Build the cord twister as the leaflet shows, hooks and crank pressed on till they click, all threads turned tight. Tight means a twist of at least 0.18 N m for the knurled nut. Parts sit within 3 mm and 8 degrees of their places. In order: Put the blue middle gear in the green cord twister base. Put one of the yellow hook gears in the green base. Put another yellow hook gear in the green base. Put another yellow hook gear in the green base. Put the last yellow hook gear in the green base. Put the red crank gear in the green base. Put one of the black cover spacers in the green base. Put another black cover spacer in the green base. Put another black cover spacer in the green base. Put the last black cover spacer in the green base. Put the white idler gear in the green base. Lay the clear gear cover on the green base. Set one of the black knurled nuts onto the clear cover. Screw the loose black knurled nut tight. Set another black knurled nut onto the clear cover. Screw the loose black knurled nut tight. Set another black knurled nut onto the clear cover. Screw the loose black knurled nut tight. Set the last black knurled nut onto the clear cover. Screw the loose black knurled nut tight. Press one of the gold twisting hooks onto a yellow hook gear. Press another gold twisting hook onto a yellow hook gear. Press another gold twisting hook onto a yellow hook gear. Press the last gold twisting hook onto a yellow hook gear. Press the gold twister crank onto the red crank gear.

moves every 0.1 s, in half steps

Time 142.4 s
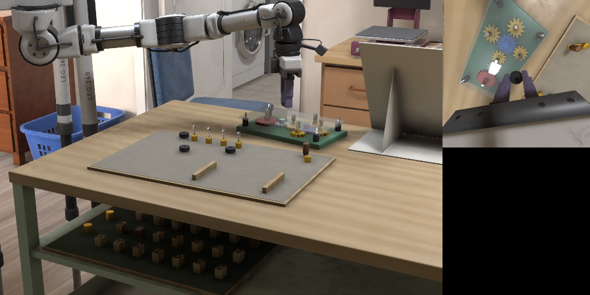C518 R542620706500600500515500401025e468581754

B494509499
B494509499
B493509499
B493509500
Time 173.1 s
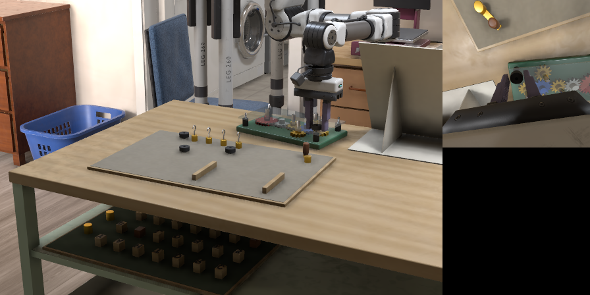C518 R560632692501600500414500552031e613579764

R500500500500390500500e501490503
R500502500500390500500
R500500500500388500500e499486502
R498500499500388500500
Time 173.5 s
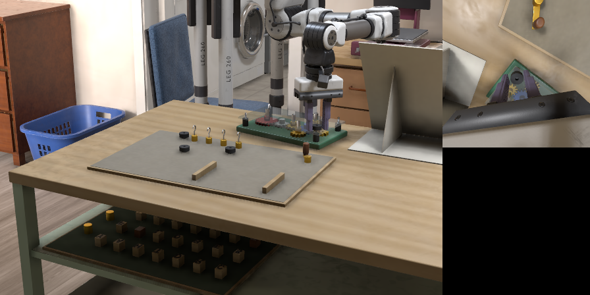C518 R560632692501600501405501469031e613578764

R500498500498390499500e499486502
R500498500500390500500
R500500500499388502500e501488503
R498500499499388502500
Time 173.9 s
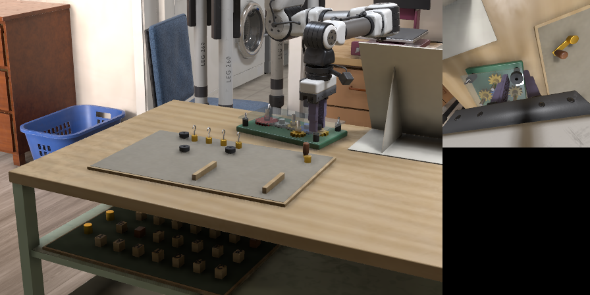C518 R560632692500600500453501412031e612575764

R500500500500390500500e499486502
R500500500500390500500
R500500500500396500469e497484501
R500500500500426500500
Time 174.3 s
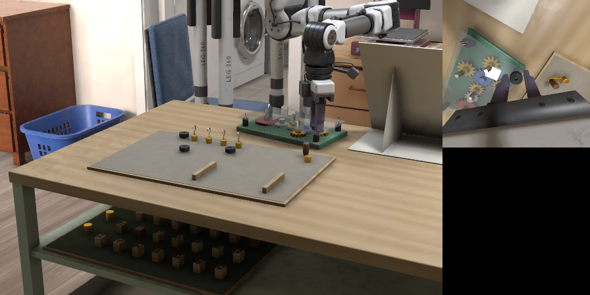C518 R560632692500600501526500403031e612573764

R500498500500466500500
R500498500500504500500
R500498500500534500500
R500498500500566500500
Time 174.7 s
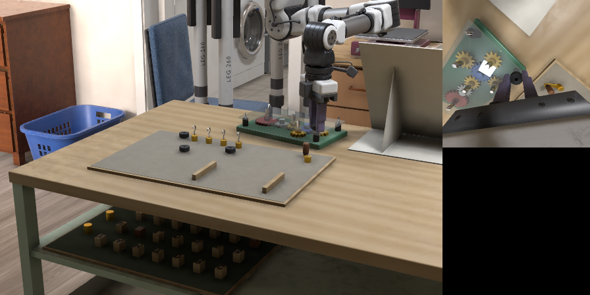C518 R560632692501600501536500407024e612573764

R500498500500590500500e502506501
R500500500500602500500
R500500500500604500500
R500500500500604500500e501512498
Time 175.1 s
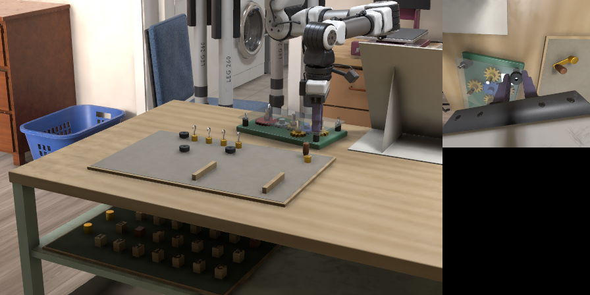C518 R560632692501600500467501406024e612575764

R500500500500604500500
R499500502500604500500e502506501
R499500502500604500500
R501500503500606500500e502504501
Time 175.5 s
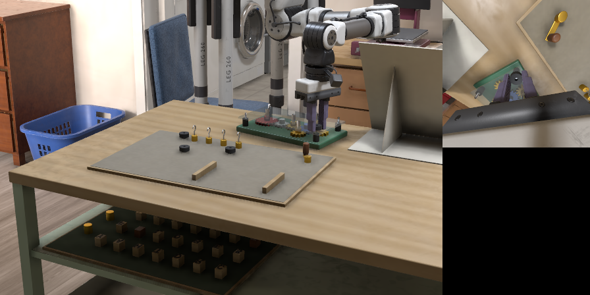C518 R560632691501600500413500450024e613577764

R501500503500606500500
R501500503500606500500
R501500503501604498500e499508497
R501500503501604498500
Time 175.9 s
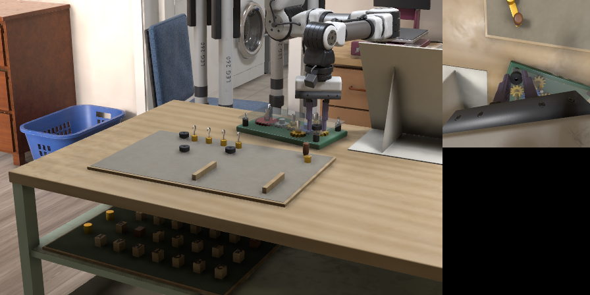C518 R560632691500600500401500512024e613579764

R502500501501598498510e500502500
R504500502503570499507
R504500502501536498500
R502500501500512500500
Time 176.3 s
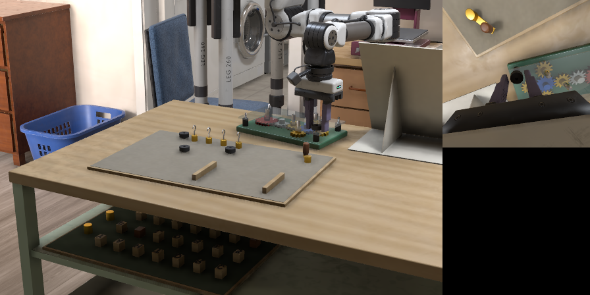C518 R560632692501600500424500565034e613580764

hold
hold
hold
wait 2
R500500500500458500500
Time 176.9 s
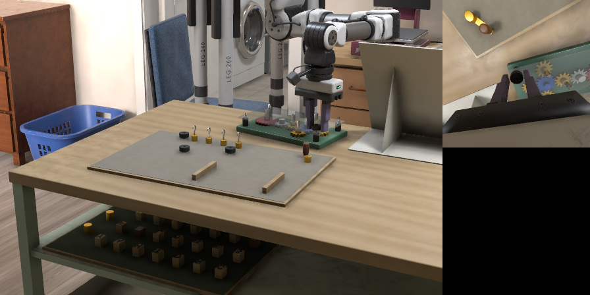C518 R560632692500600500425500566031e613580764

R500500500500414500500e498490499
R499500502500390500500
R499500502500388500500
R500500500500388500500e498492499
